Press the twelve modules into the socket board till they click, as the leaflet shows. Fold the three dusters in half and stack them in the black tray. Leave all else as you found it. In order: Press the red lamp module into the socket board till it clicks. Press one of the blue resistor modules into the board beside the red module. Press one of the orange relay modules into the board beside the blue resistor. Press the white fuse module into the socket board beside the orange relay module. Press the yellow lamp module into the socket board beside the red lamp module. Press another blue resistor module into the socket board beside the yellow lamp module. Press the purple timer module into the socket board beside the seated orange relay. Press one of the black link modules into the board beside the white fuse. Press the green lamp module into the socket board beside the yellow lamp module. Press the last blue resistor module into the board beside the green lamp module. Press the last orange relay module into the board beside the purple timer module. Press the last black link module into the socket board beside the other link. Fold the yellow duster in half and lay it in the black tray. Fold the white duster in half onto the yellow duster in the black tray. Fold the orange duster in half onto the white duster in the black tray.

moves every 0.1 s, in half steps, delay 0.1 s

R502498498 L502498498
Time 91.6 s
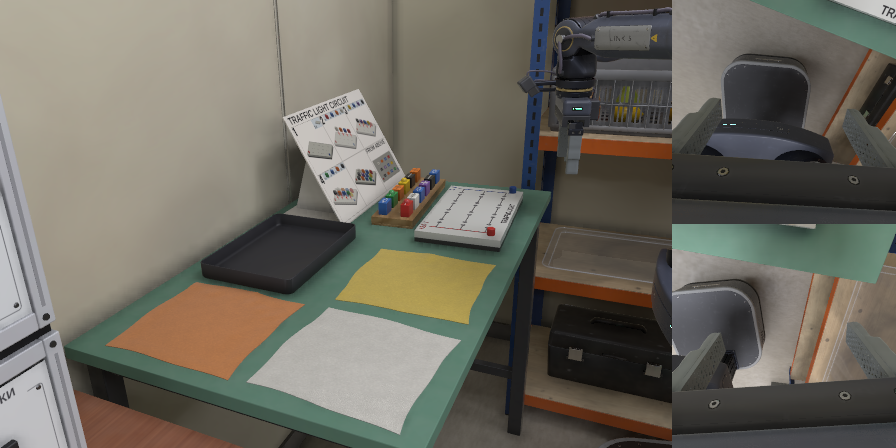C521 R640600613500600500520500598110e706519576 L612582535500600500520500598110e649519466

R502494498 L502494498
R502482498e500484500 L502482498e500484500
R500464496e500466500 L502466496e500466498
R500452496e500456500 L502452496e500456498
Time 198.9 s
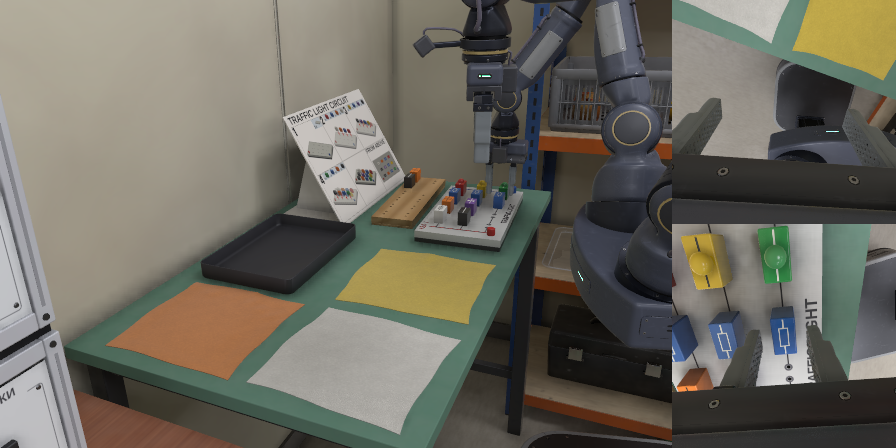C521 R599618603500600500591500460040e645497593 L557558474500600500520500598110e624494435

R478456534
R464474555
R457492564
R457498568
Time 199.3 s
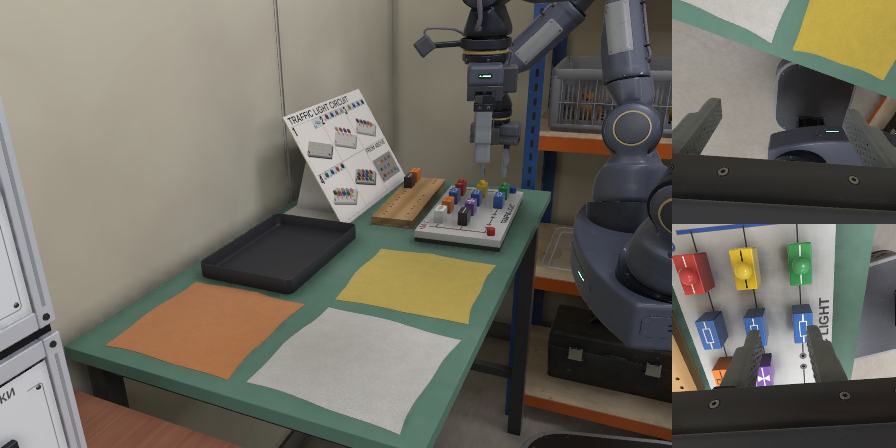C521 R594609609500600500591500460040e648496592 L557558474500600500520500598110e624494435

R455500568
R455500568
R455498568502498500500
R457498568
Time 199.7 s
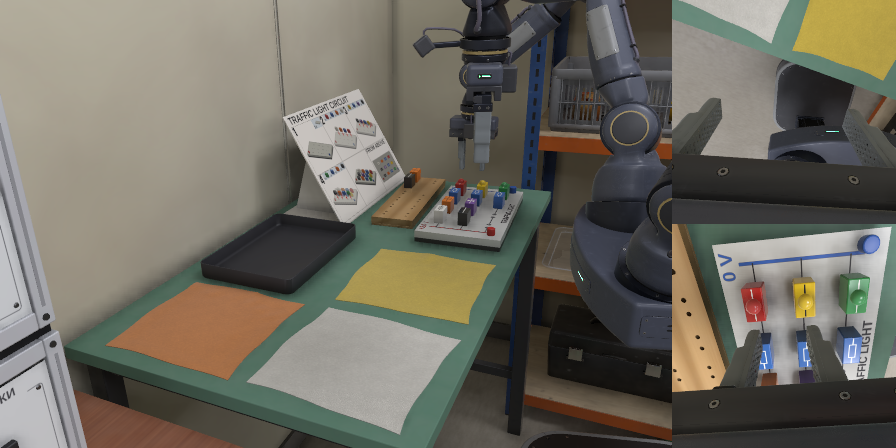C521 R584609626500600500591500460040e636501599 L557558474500600500520500598110e624494435

R457498568
R457500568
R455498568
R455498568
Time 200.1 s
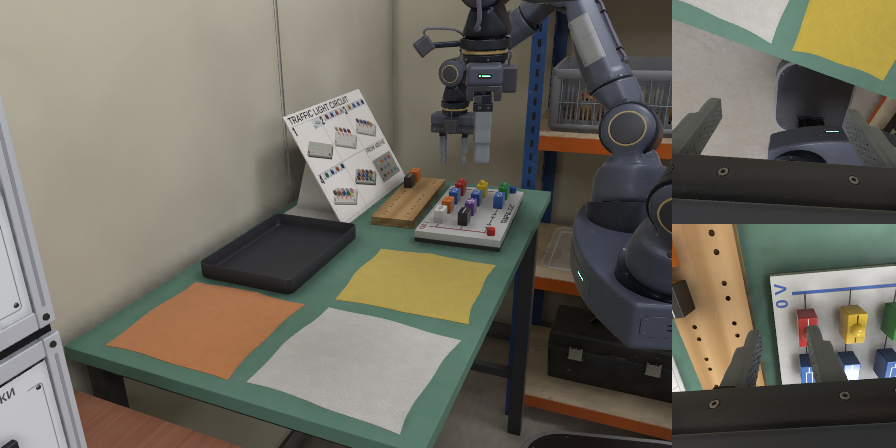C521 R574609640500600500592500460040e627508605 L557558474500600500520500598110e624494435

R455498566
R455500566500498500500
R455500568
R457502566
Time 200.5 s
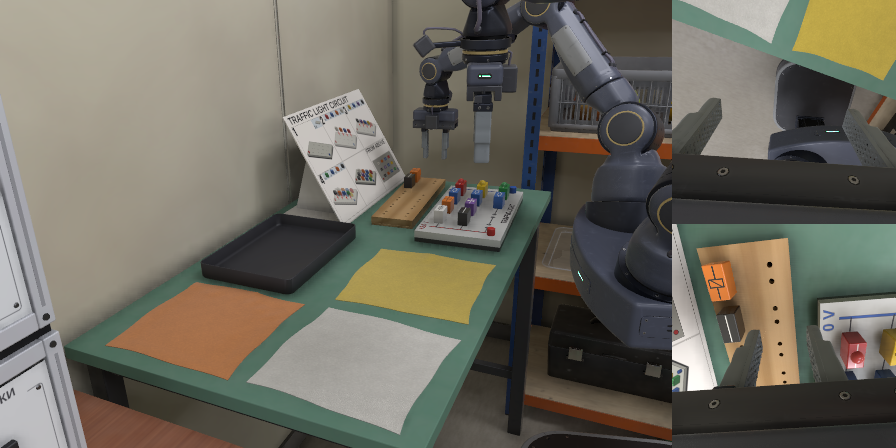C521 R565609653500600500592500461040e620514610 L557558474500600500520500598110e624494434

R460512560
R464526553502500502500
R476544534
R491556513
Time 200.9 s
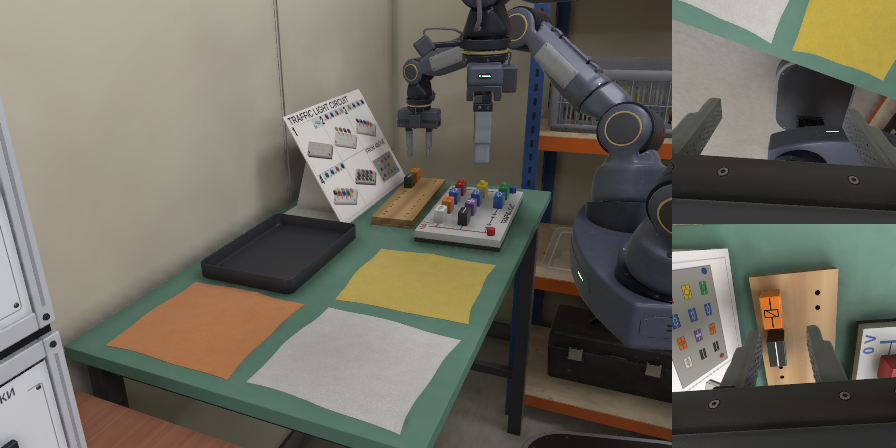C521 R557612666500600500592499461040e611527616 L557558474500600500520500598110e624494434

R500556502
R502546498
R502534498
R502524498e499514510
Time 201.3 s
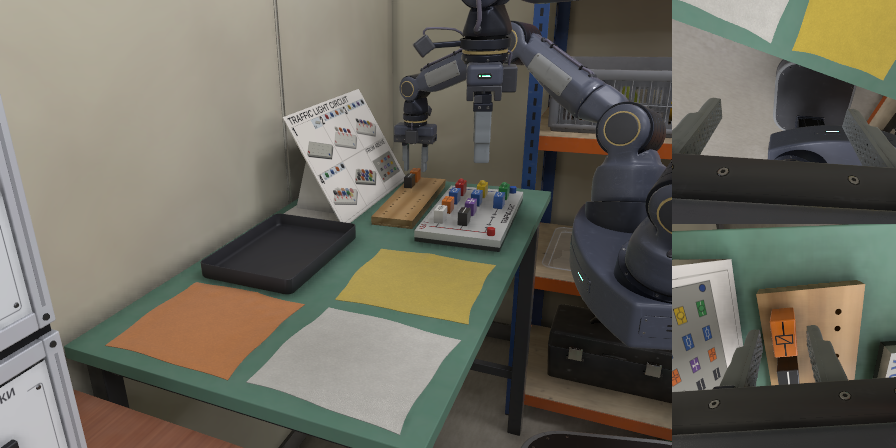C521 R556624668500600500592500461040e608534619 L557558474500600500520500598110e624494434

R502512498
hold
hold
hold
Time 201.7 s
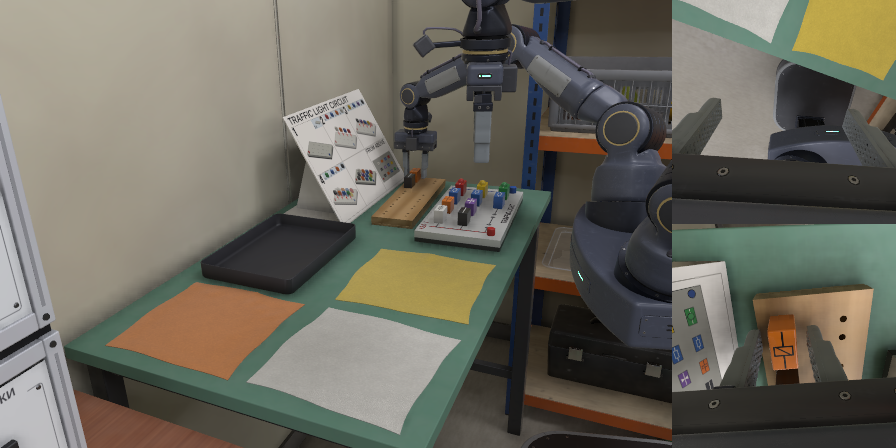C521 R556627668500600500592500461040e608535620 L557558474500600500520500598110e624494434

hold
hold
hold
R500496498
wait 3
R502498498500500500460
hold
hold
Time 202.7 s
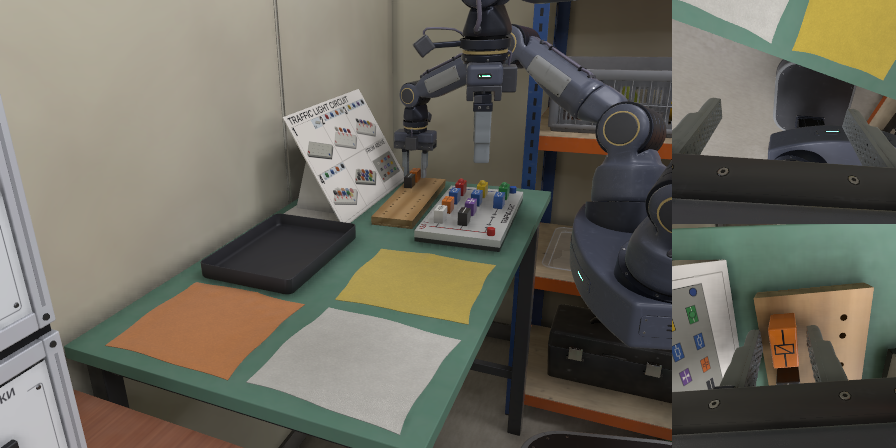C521 R556627668500600500592500461040e608535620 L557558474500600500520500598110e624494434

hold
hold
hold
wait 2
R502488498
